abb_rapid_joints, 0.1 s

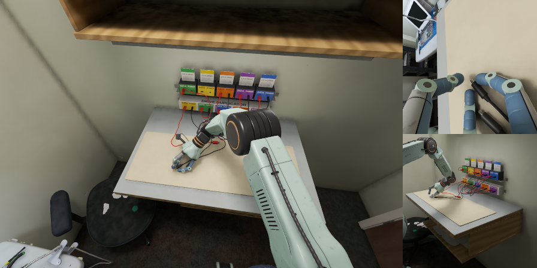R joints -23 64 72 -130 -67 -139, 419 392 845, -49 58 -65, 42 -49 -76, 22, tips 0 -19 147, 17 10 146, -17 9 146. Torso joints 306. Base. Head 8 50. Camera 46 221 1554, 64 9 -77, 14 -99 0
MoveAbsJ [-23.4,63.8,72.4,-130.3,-67.3,-139.0], vmax, fine, tool0;
g_MoveTo 22.4;
Set_thumb [0.0,-19.3,147.0];
Set_index [16.6,9.6,146.3];
Set_middle [-16.6,9.5,146.3];
Set_torso [306.1];
Set_base [0.0,0.0,0.0];
Set_head [8.1,49.9];

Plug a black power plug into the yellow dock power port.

MoveAbsJ [-23.0,63.9,72.1,-130.7,-67.6,-138.9], vmax, fine, tool0;
g_MoveTo 25.1;
Set_index [15.8,14.1,147.1];
Set_middle [-16.7,13.3,146.9];
Set_base [0.0,0.1,0.0];
